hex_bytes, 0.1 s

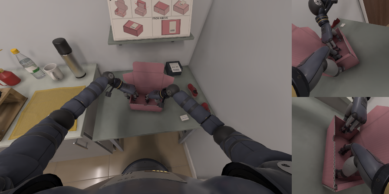R 48 655 422, 0 100 1, -87 -1 50, 60, tips 13 10 123, 24 84 125, 7 86 125, -10 41 65, -21 39 58. L -93 623 438, 11 99 0, -99 11 6, 10, tips 13 -31 124, 23 -55 124, 6 -56 123, -10 -44 57, -22 -41 52. Base. Head -3 54. Camera 671, 0 81 59, 100 0 0

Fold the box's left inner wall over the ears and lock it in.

8008008008008008005B680080080080080080080080080080080080080080080080080080088E8177FBFFF800800800800800800800800800800800800800800800800800800800800
